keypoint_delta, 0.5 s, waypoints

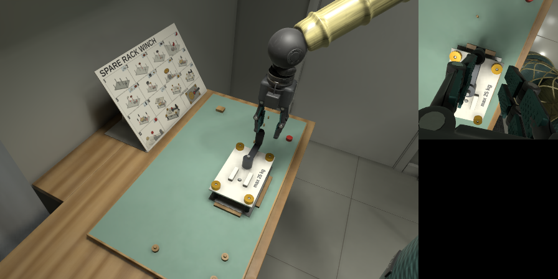R 180 523 610, -1 100 0, 89 1 -45, 44. Camera 701, 1 69 72, 100 -2 0

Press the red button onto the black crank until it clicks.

R574541575497501504505500500
